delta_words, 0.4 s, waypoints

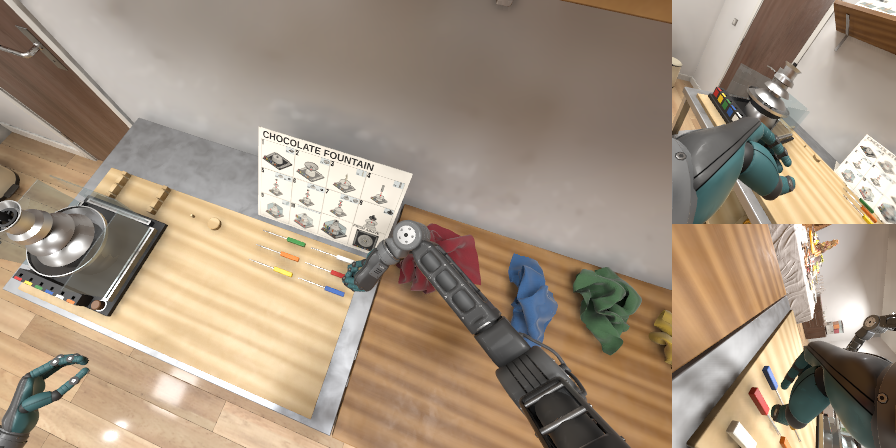R 36 795 165, -61 76 22, -34 0 -94, 14, tips 15 27 124, 15 67 125, 6 43 74, -10 40 66. L -583 721 -61, 77 35 54, 58 0 -82, 14, tips 15 -32 124, 21 -61 125, 4 -61 125, -13 -61 122. Base. Head 0 68. Camera 868, 0 93 37, 100 0 0

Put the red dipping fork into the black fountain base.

R left 2 down 45 near 1 cw 1 close 1t500500500i500500500m500500499r500500500 L right 0 open 1t500500500i500500500 E499500
